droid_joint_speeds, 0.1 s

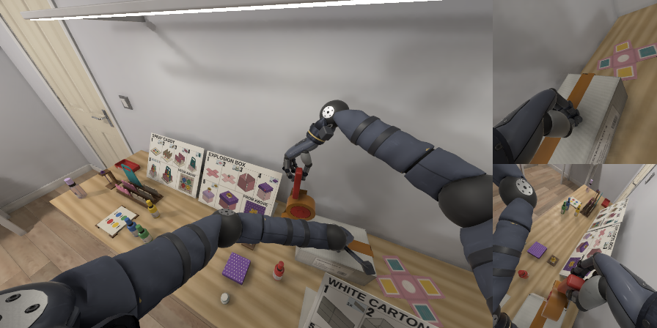R joints 91 16 -83 62 108 -85 -33, 572 -35 1181, -22 -24 -95, 10 96 -27, 17, tips 15 31 124, 24 61 125, 5 64 126, -12 52 121, -27 55 109. L joints 57 -11 -91 62 30 -51 49, 500 -235 917, 2 -3 -100, -77 64 -4, 0, tips 13 -50 121, 21 -48 124, 4 -49 124, -12 -51 122, -27 -53 109. Torso joints 843. Base. Camera 130 24 1566, 75 21 -63, 27 -96 0

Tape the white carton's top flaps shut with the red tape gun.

[-0.03, 0.16, 0.12, 0.08, 0.09, 0.02, -0.08, 0.98, 0.013, -0.008, 0.007, 0.000, 0.000, 0.000, 0.000, 0.000, 0.000, 0.000, 0.000, 0.000, 0.000, 0.000, 0.000, 0.00, -0.01, 0.00, -0.01, 0.00, 0.00, 0.00, 1.00, 0.000, 0.000, 0.000, 0.000, 0.000, 0.000, 0.000, 0.000, 0.000, 0.000, 0.000, 0.000, 0.000, 0.000, 0.000, 0.000, 0.000, 0.000, 0.00]
